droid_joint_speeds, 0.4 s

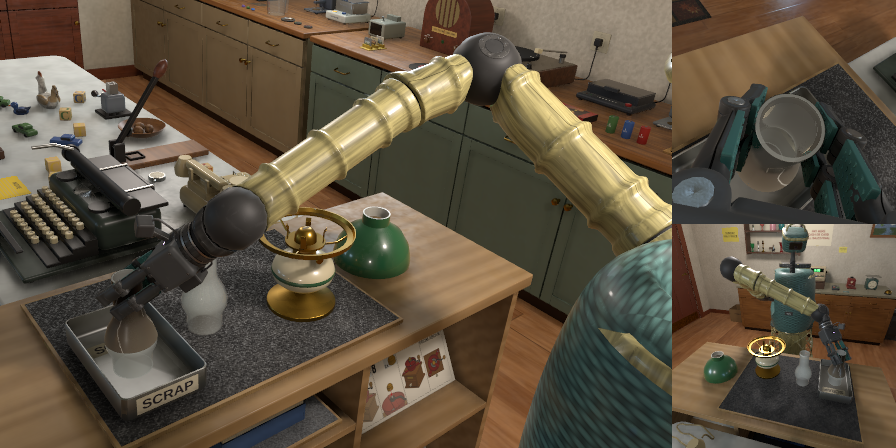R joints 118 6 67 102 63 44 79, 740 309 154, 59 46 -67, 62 -79 0, 42. Torso joints 496. Camera -54 694 742, 61 -64 -47, -69 -72 8

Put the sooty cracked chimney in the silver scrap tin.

[-0.01, 0.00, 0.00, 0.00, 0.01, -0.01, 0.00, 0.35, 0.000]
